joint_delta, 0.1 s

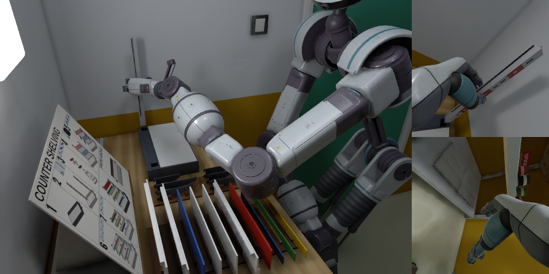R joints 50 0 -122 67 9 -109 108, 234 -2 364, -10 -67 -73, 98 -18 3, 119, tips 21 -14 152, 30 130 154, 6 130 154. L joints 86 19 -64 98 19 -36 124, 820 -241 1121, 16 -96 -23, -99 -16 -2, 17, tips 21 -39 153, 30 -76 155, 7 -77 154. Torso joints 454. Base. Camera 678 1016 1534, -9 -87 -48, -99 12 -3

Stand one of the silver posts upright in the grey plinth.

Rt500500500i500500500m500500500 L494501500499497503498485t507451476i499531486m500516492 B500500500
